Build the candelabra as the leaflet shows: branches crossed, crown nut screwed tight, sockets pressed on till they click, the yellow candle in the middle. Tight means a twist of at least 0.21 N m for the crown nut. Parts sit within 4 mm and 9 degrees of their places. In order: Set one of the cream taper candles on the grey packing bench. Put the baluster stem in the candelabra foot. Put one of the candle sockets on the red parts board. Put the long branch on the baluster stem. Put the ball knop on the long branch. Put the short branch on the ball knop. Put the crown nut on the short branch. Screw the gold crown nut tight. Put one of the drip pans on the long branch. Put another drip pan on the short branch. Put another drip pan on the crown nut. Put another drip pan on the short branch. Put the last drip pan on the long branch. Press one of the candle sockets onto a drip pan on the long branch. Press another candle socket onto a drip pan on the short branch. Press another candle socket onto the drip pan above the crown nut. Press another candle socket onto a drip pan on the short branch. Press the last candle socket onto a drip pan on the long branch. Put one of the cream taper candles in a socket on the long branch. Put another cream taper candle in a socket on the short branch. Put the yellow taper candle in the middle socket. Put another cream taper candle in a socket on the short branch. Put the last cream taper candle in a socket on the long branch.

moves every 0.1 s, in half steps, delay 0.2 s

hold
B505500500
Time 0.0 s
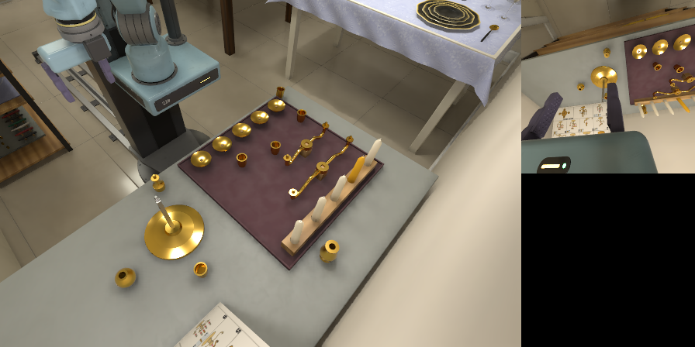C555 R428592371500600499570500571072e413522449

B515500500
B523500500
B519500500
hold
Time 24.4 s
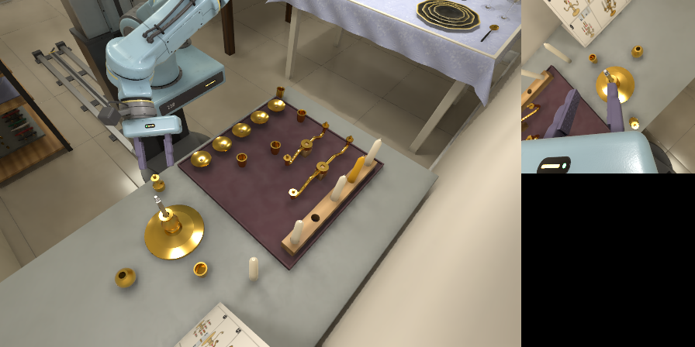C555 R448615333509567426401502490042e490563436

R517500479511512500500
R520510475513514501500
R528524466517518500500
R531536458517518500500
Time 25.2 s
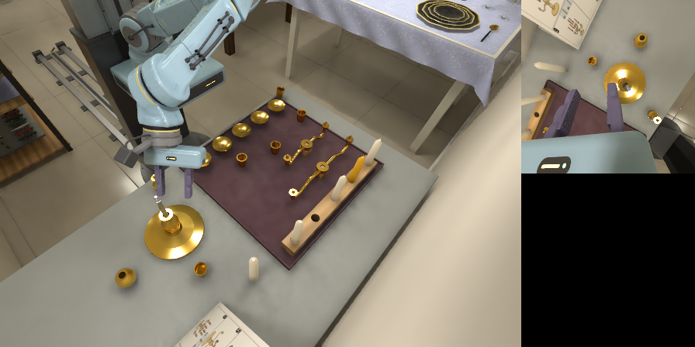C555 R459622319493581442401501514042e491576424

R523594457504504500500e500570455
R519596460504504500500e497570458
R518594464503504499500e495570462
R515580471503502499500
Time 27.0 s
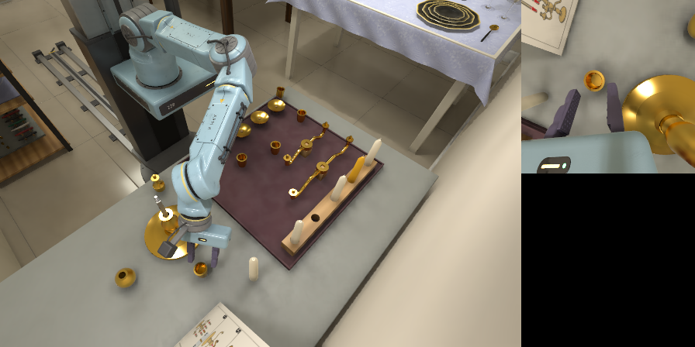C555 R467662301489585448402500520042e488605406

R499524487500500500491
R503514493
R508504497500500500460
R507498498500500500467
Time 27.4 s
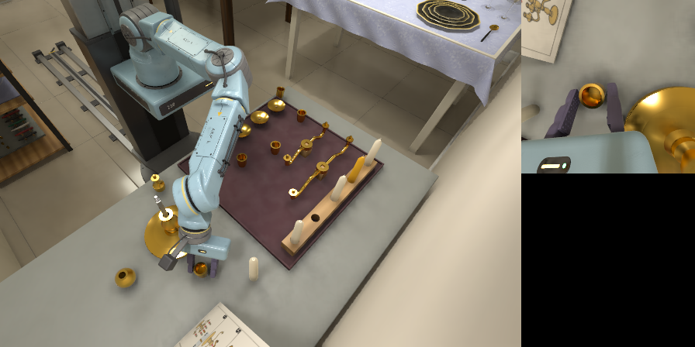C555 R467668298489585448402500521033e486609403

hold
hold
hold
R503484503
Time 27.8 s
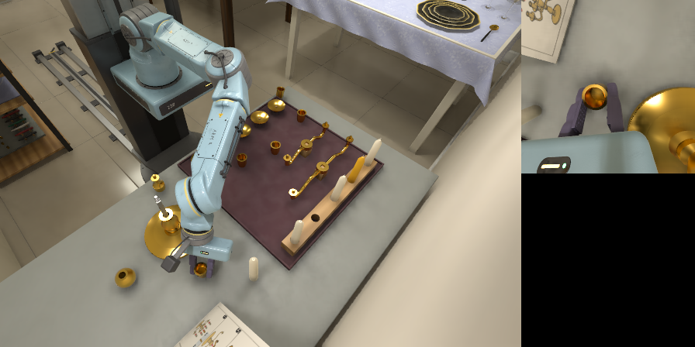C555 R468668297489585448402500521028e486609403

R504470506
R508470514
R512484519500496500500
R520490527500494500500
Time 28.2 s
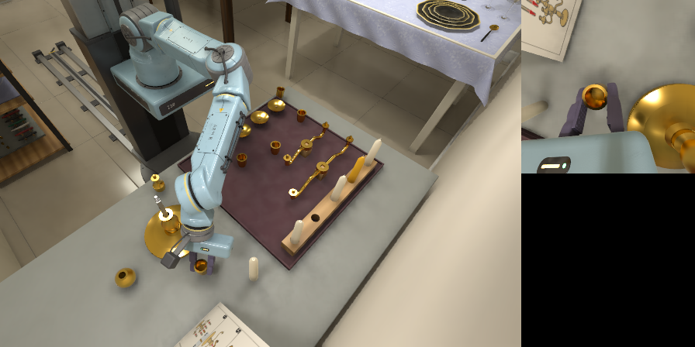C555 R469663299489585448402500520027e487606405

R524492537500494500500
R535492554500492500500
R547490569500488500500
R552488577500486500500e545476573
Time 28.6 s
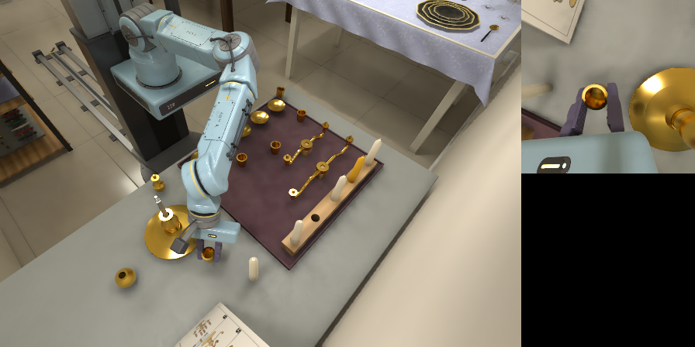C555 R474661307492585448401500515027e493602413

R552490582500486500500
R552490582500486500500
R554492583502488501500
R552494577502490501500
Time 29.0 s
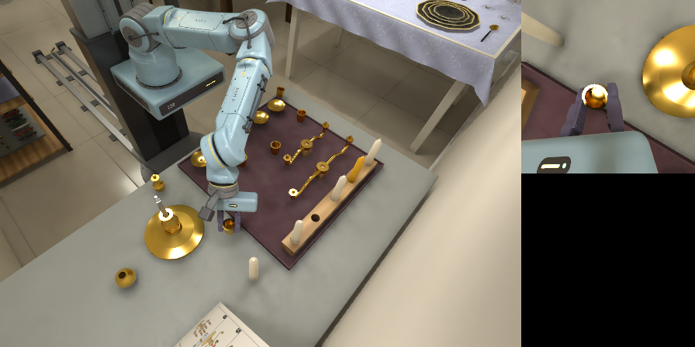C555 R486659325498584447400500504027e502595430

R544498566500490500500e524492567
R532498551500492500500
R521500534500496500500
R511500515
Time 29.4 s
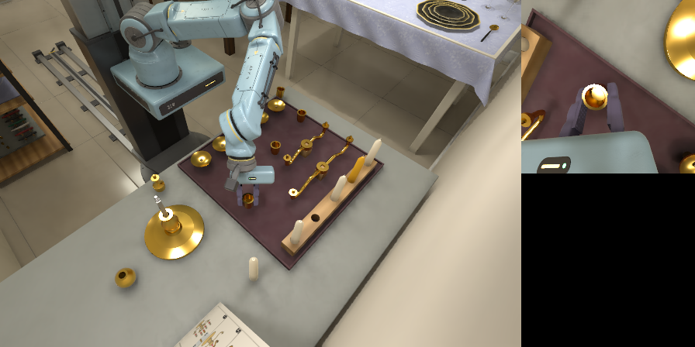C555 R496658340502585447400500496027e507593444

R505500504
hold
hold
hold
hold
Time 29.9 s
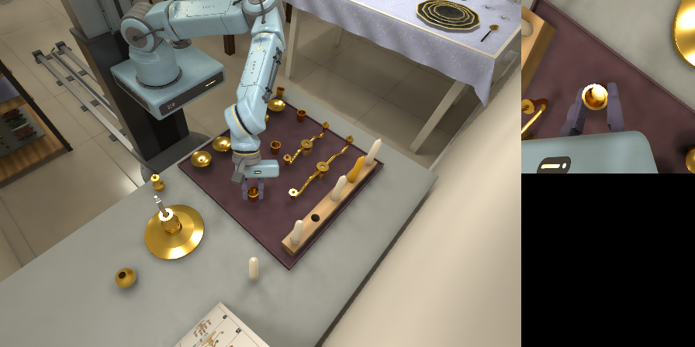C555 R498658342502585447400500496027e508592446

hold
R499510485
R500520472502500501500
R500522477
R501518485
R500516494
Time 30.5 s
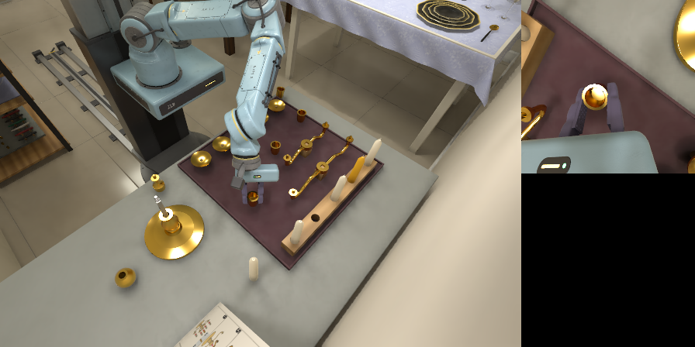C555 R497661338502585448400500496027e507595442

R501516498
R500516500
R500516500
hold
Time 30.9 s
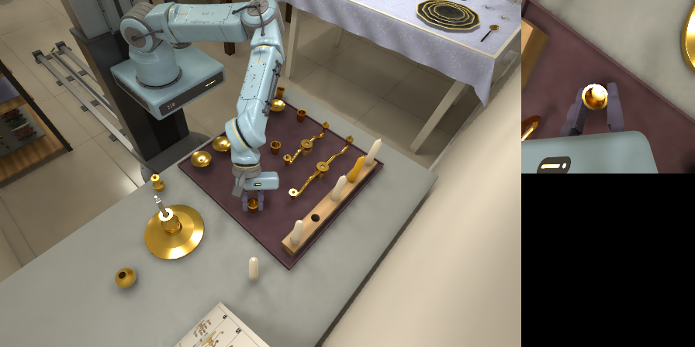C555 R498665337502585448400500496027e507597440

R500502500
hold
hold
R500502500500500500514
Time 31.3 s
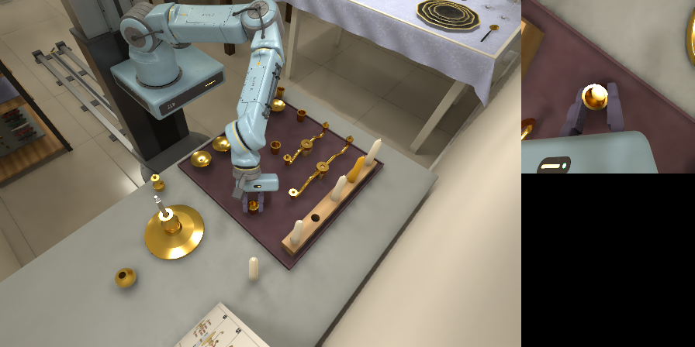C555 R498666337502585448400500496027e507598440

R500502500500500500513
hold
hold
R497492503
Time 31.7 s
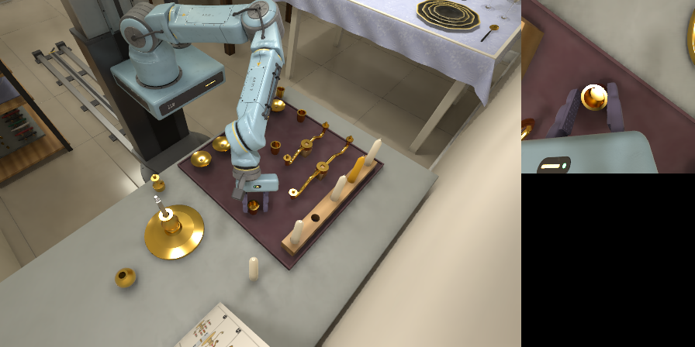C555 R498666337502585448400500496041e507598440

R494480511
R496464522500500500507
R502446533
R509444533500502500500e503468542
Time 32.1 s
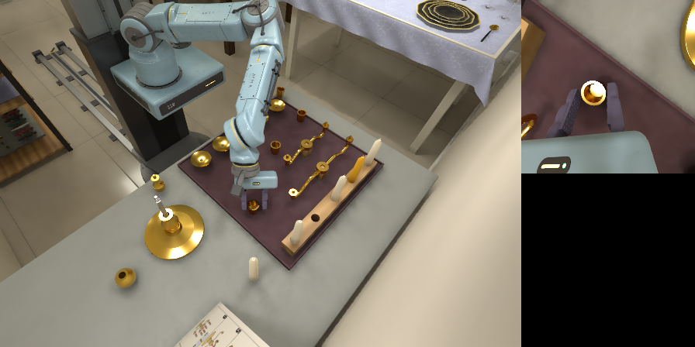C555 R497662339502585447400500496043e507594443

R512456526497506501500
R517472517497508501500
R522478515499508502500
R533482521499506502500
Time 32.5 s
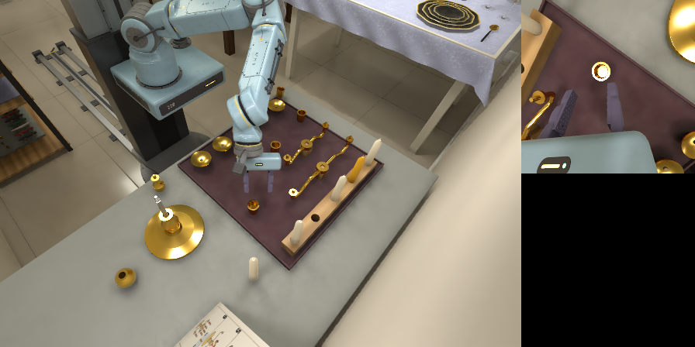C555 R499652345500584446400500499048e508589451

R550486532498506499500
R552490532498510499500
R541494526497512501500
R541498526495516502500
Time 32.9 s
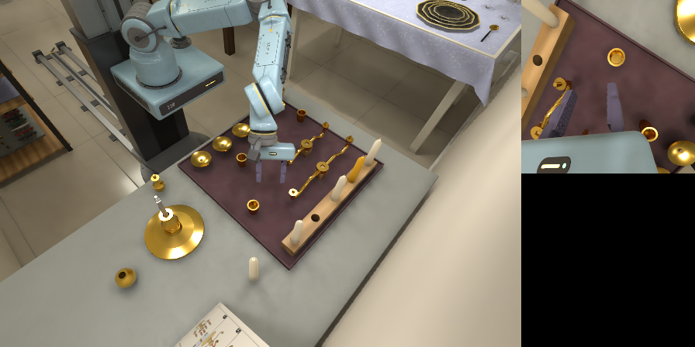C555 R509649351497584446400500505048e510591459

R550500532495524502500
R562500539493530502500
R572504547493532502500
R580506554493532502500
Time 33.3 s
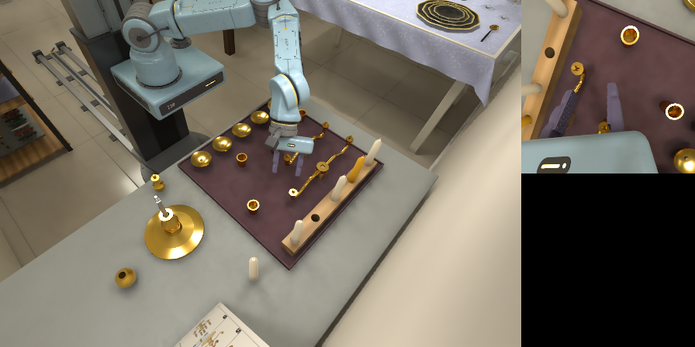C555 R520649358486582444403499522048e513599466

R582508555493532502500
R581508552493532502500
R574510547493528502500
R560508540494524500500
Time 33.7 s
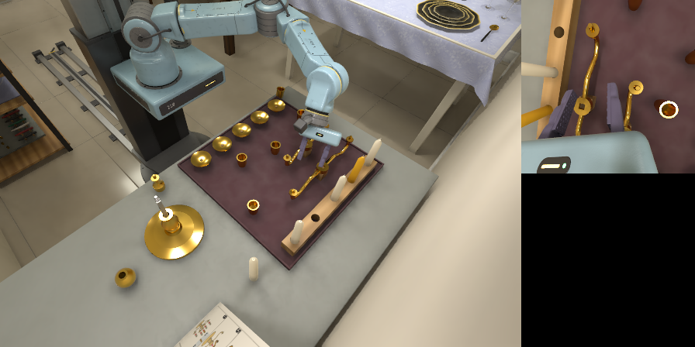C555 R538650369471578445411499545048e515607470

R543506529496516499500
R526502516498510499500
hold
hold
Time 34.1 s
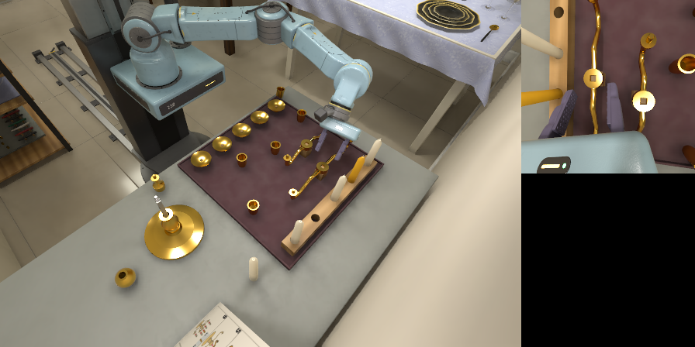C555 R548651376464576447417500556048e515610467

hold
hold
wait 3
R497512490
R494524483
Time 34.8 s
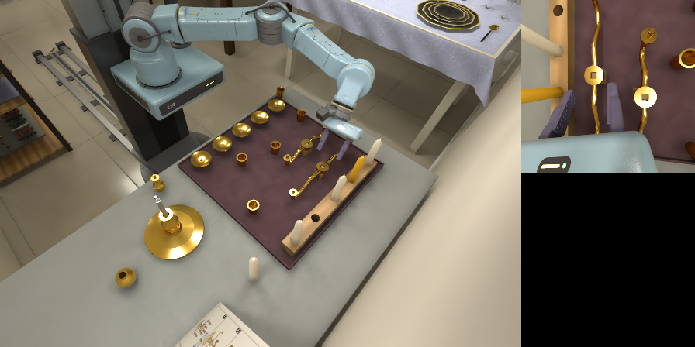C555 R548651376464577447418500557048e515610467

R491530478
R489530479
R487526482
R490520486500500500491
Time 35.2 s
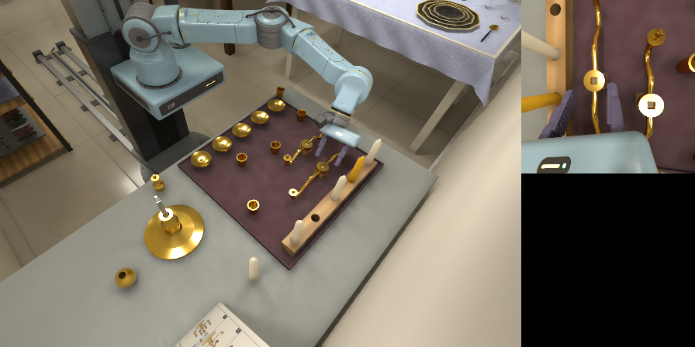C555 R547656372464577447418500557048e515614463

R497512490
R505504493500500500460
R505500498500500500461
R503500499
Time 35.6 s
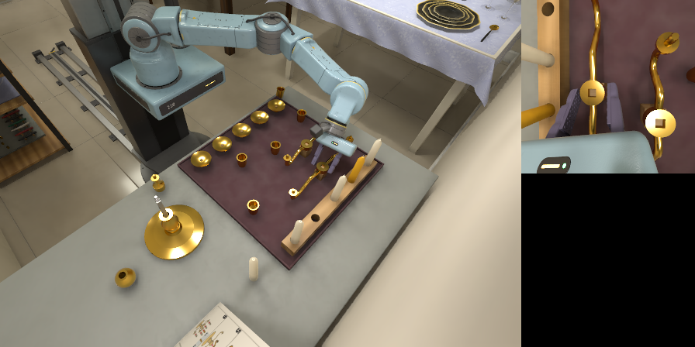C555 R545660369464577447418500557037e515616461

hold
hold
R500486500
R498470499
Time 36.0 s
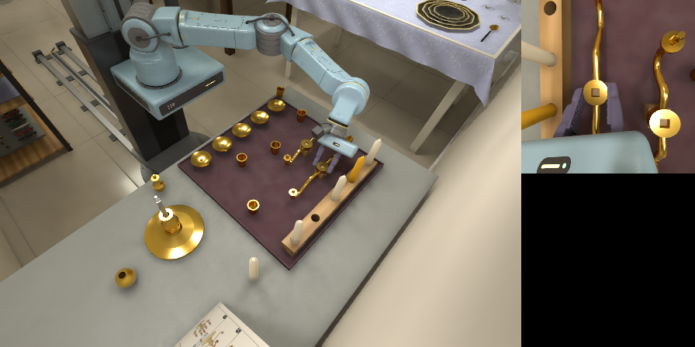C555 R546660369464577447418500557033e515616461

R491458496
R484460492500496500500
R478470490500490500500
R471480487500484500500e503492527
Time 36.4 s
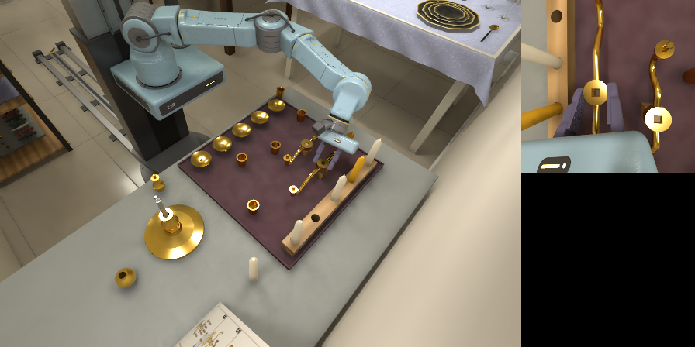C555 R544654368464577447417500556032e515611462

R453480478498476499500e504494536
R435476467498470499500e501476532
R426472464500468500500e495454524
R424472465500468500500e492442510
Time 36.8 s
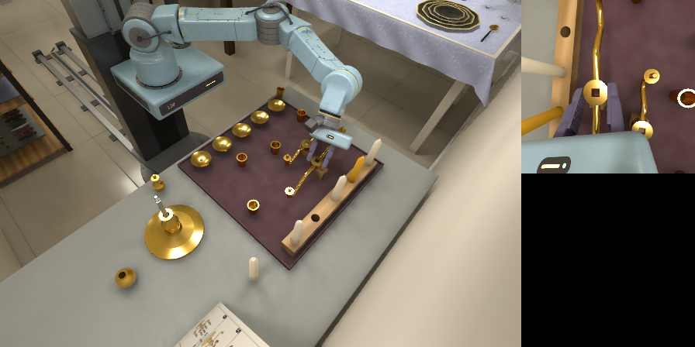C555 R536649364473577442410500543032e515608468

R425472465499468502500
R427472466499468502500
R431476467500468500500
R432476470500470500500
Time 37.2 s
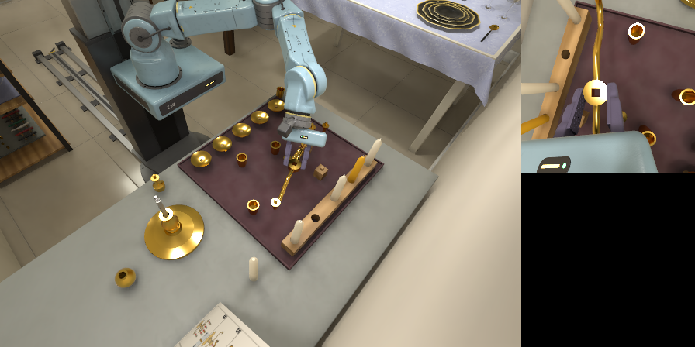C555 R519643356487576437402500520032e513594468

R436476471500472500500
R437476470502470501500
R435476469500470500500
R434476471500470500500
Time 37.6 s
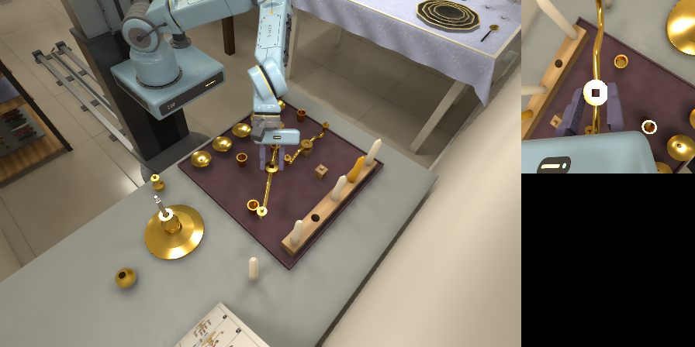C555 R505638349502576435400500497032e505576460

R428474469502468501500
R424472465502466501500
R418470463500464500500e444458428
R417470464500462500500e442466427
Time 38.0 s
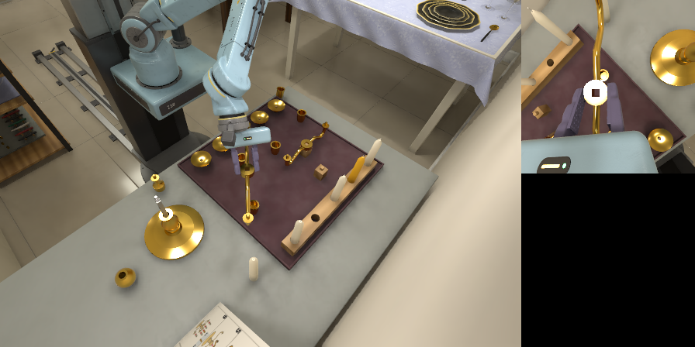C555 R489633342518577438404500473032e494562446

R415470464500462500500
R418470463500464500500
R421472466500466500500
R426476470500468500500
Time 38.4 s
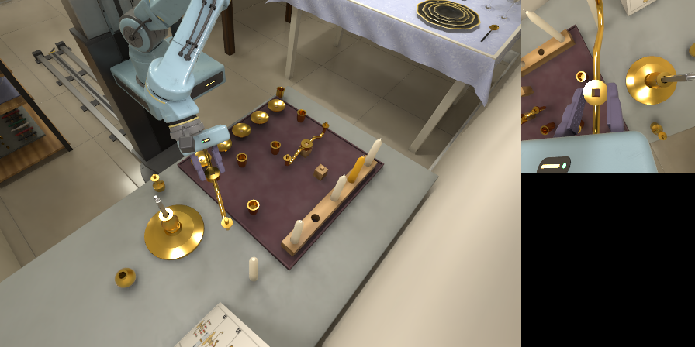C555 R471627334534577446416500446032e479555430

R445480477500476500500
R465486485501486498500
R485494494501492498500
R494498498500498500500
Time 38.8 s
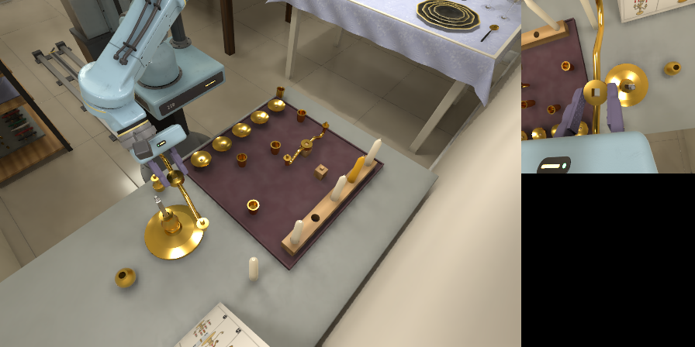C555 R457622329545577454429500430032e467552419

hold
R502498501
hold
hold
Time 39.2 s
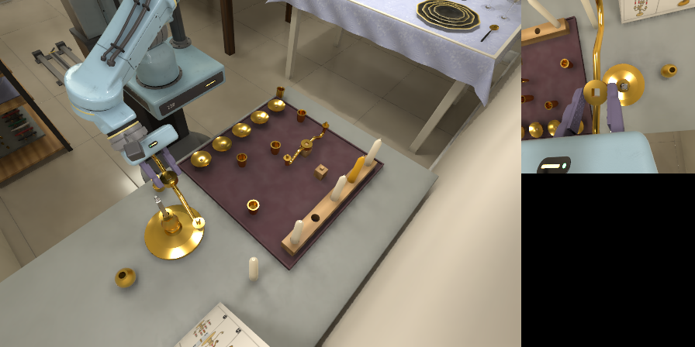C555 R456621328546577455430500428032e466552419

hold
R486500486
R472502472499500497500
R467506468e481516465
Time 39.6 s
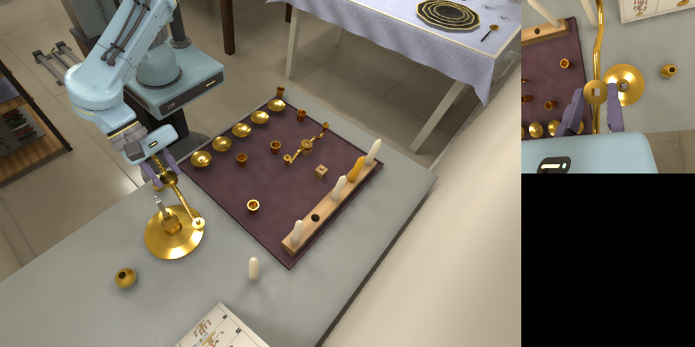C555 R455621327546577455430500429032e466552417

R470506472
R481514482498500499500
R492520493
R500522500
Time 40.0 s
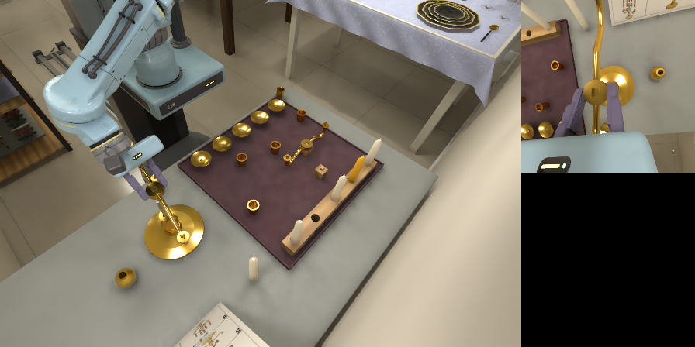C555 R448624321547576454430500428032e462556411

R500524500
R498524499
R499526502
R499540502
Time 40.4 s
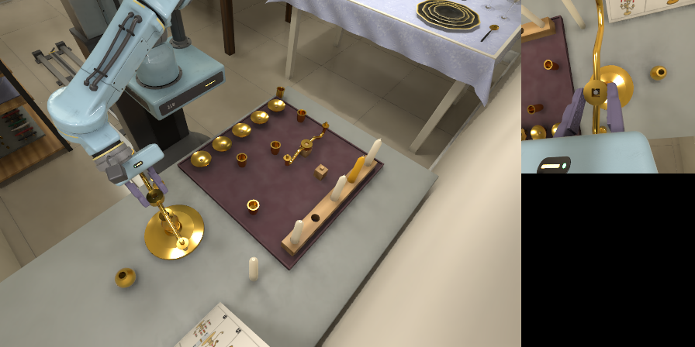C555 R448629321547575454430500428032e462558409

R497554501
R500558500
R500552500e510534480
R499540502
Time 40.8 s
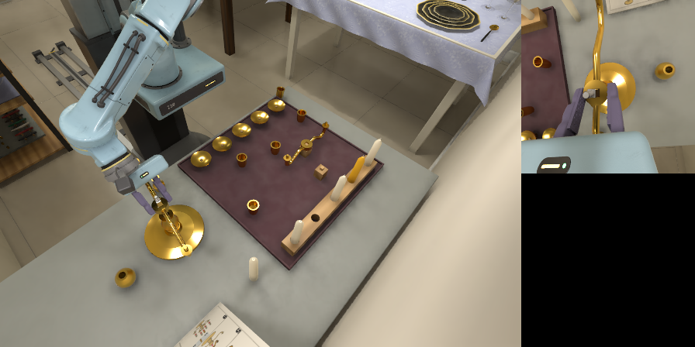C555 R449640321547575454430500428032e464563405

R497524501
R497508501
hold
hold
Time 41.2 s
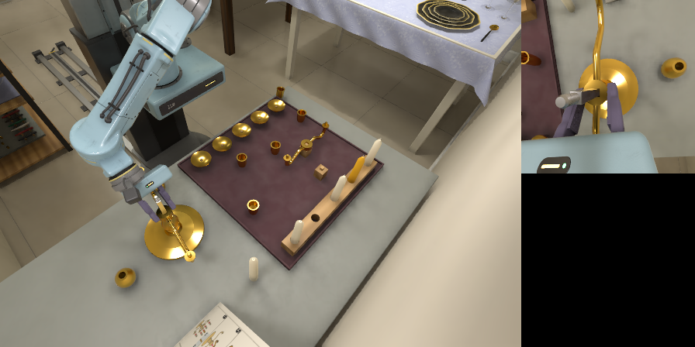C555 R448646321547575454430500428032e465567403

R500502500500500500515
R500502500500500500513
R500500500
hold
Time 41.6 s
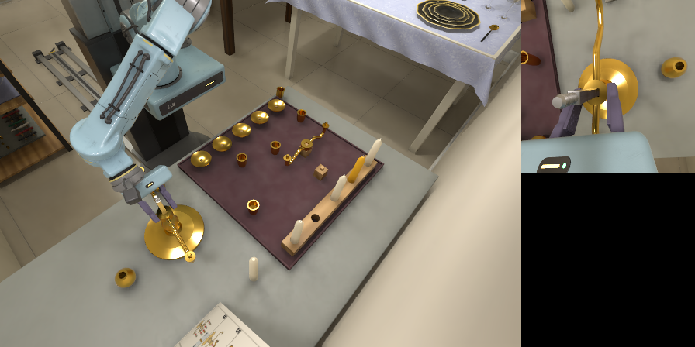C555 R448646321547575454430500428046e465568403

R497498501
R490488505
R481476512500500500512
R469462525
R465454536500502500500
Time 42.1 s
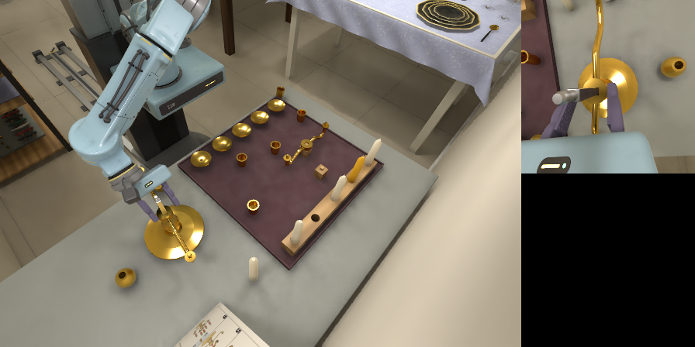C555 R447644322547575454430500428046e463565404

R469468535502506501500
R477486528502508501500
R477498515502508501500
R472500506502510501500
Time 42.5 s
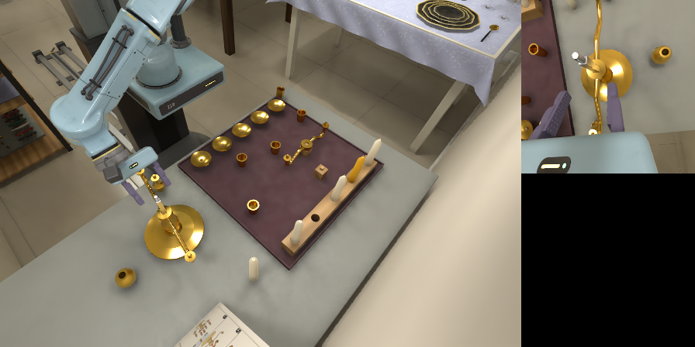C555 R440637329545576453428500431058e461558408

R472500494503514503500
R476500484505518504500
R477500476506522502500e509516493
R475500471504524501500
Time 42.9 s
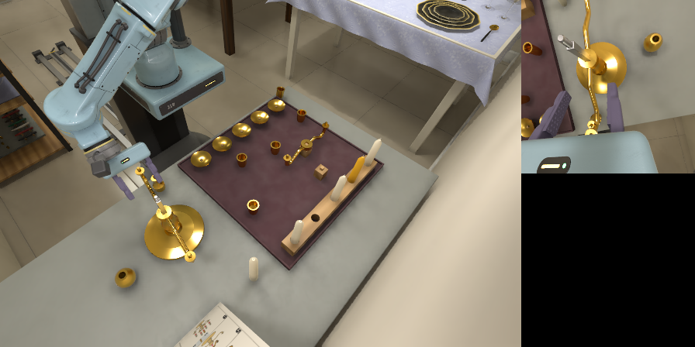C555 R434637329540577451422500438058e461558408

R479502475503518503500
R483502477503514503500
R482508470504518501500
R478514462504522501500
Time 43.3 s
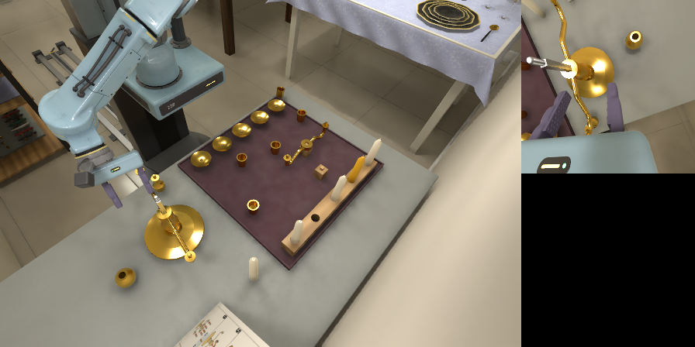C555 R429637324531579448413501450058e462562405

R479520460503522503500
R481526459503520503500
R484538451504514501500
R483552442502510501500
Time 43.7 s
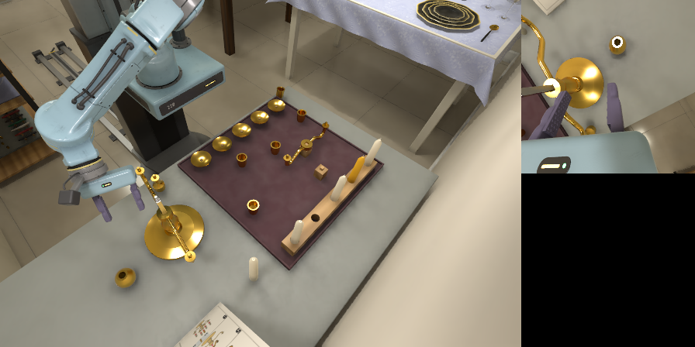C555 R425640315521582446407501464058e462568400

R487564437501508503500
R492566441501508503500
R494554455500506500500e489560468
R495536473
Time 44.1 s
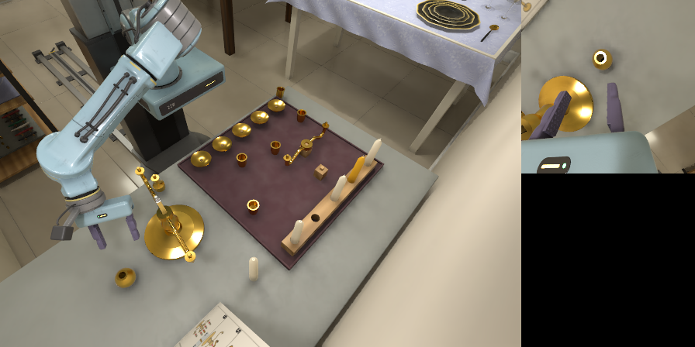C555 R422652303516583446404500472058e458582390

R501516487
R501504496
hold
R500500500500502500500
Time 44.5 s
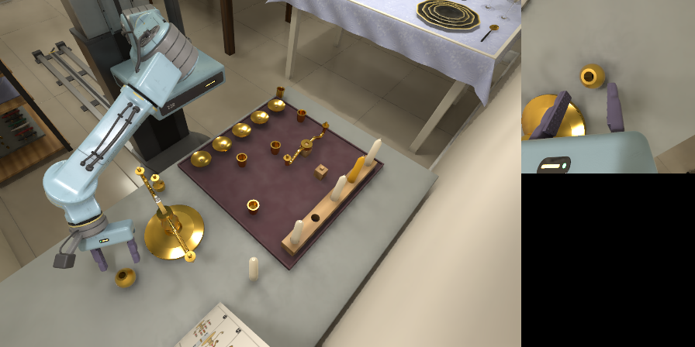C555 R421659297515583446403500474058e456587388

R500500500
hold
hold
R501512492
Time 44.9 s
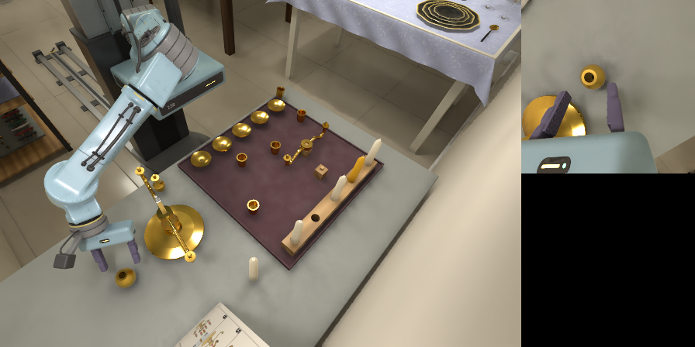C555 R421659297514583446403500475058e457587388

R504524482
R506530479
R505528481
R504528482
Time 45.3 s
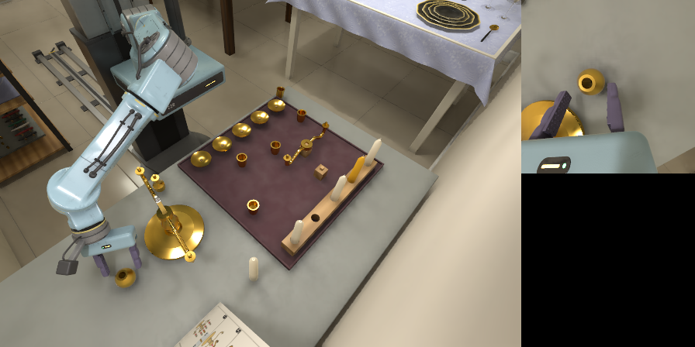C555 R422663294514583446403500475058e456591386

R505522487500500500490
R507512494
R507502498500498500460
R506500500500500500460
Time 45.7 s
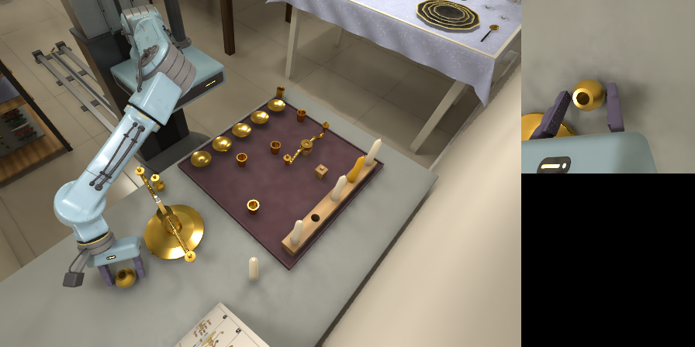C555 R423668291514583446403500475049e454596384

R504500501500500500460
hold
hold
hold
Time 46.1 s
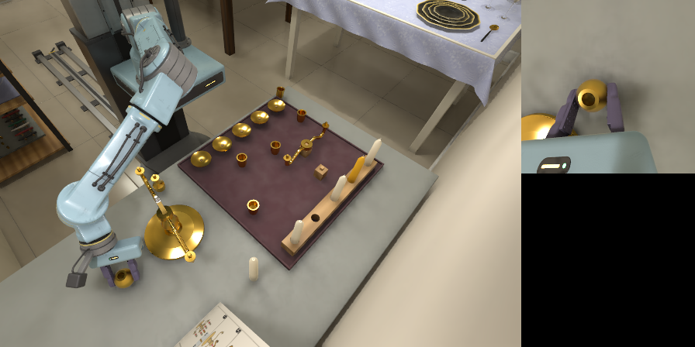C555 R424668291514583446403500474040e455596384

R502480501
R503458503
R510432514500504500500
R514416525500508500500
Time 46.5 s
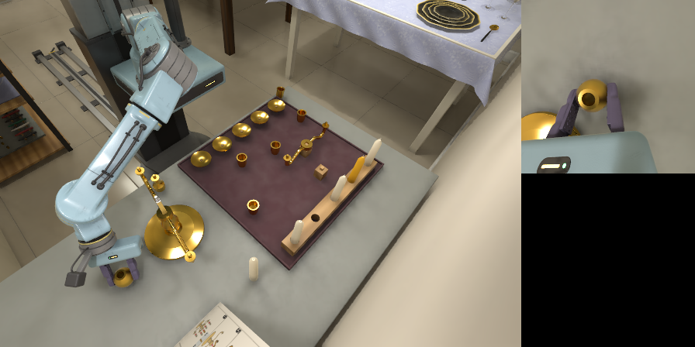C555 R424664292515583446403500474040e455593385

R519406529500510500500
R520406531500510500500e534442545
R523404534500510500500
R526406538500512500500
